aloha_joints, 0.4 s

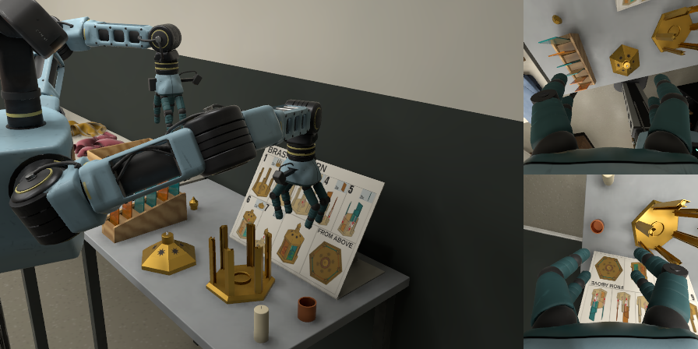R joints 114 23 -117 71 -63 82 103, 564 -140 234, 0 0 -100, -47 88 0, 58, tips 19 -35 132, 19 39 132, -19 38 132, -19 -39 132. L joints -13 132 33 110 -47 88 -53, 395 264 360, 0 0 -100, 0 -100 0, 112, tips 19 66 131, 19 -66 131, -19 -66 131, -19 66 131. Torso joints 699. Base. Camera 61 -1004 704, 40 84 -35, 90 -43 1
[-0.220, 2.303, 0.574, 1.927, -0.815, 1.539, -0.926, 1.00, 0.019, 0.066, 0.131, 0.019, -0.066, 0.131, -0.019, -0.066, 0.131, -0.019, 0.066, 0.131, 1.996, 0.397, -2.042, 1.235, -1.107, 1.437, 1.790, 0.52, 0.019, -0.035, 0.132, 0.019, 0.039, 0.132, -0.019, 0.038, 0.132, -0.019, -0.039, 0.132, 0.699, 0.000, 0.000, 0.000]

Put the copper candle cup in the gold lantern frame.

[-0.220, 2.304, 0.574, 1.927, -0.816, 1.539, -0.926, 1.00, 0.019, 0.066, 0.131, 0.019, -0.066, 0.131, -0.019, -0.066, 0.131, -0.019, 0.066, 0.131, 1.817, 0.500, -2.084, 1.301, -1.247, 1.260, 1.372, 0.36, 0.019, -0.027, 0.130, 0.019, 0.028, 0.130, -0.019, 0.028, 0.130, -0.019, -0.028, 0.130, 0.699, 0.000, 0.000, 0.000]
